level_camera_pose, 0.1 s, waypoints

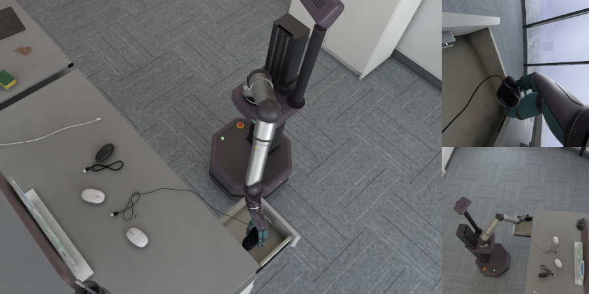R 220 1760 594, -38 79 -48, 78 0 -62, 51, tips 21 20 127, 23 88 127, 3 85 129, -12 100 122, -28 99 105. Camera 2449, 4 86 51, 100 -4 0
R555940399462579452578500438051t500500500i500500500m500500500r500500500l500500500

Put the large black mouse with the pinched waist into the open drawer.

R550962394460579454575499434037t500526494i500485500m500489499
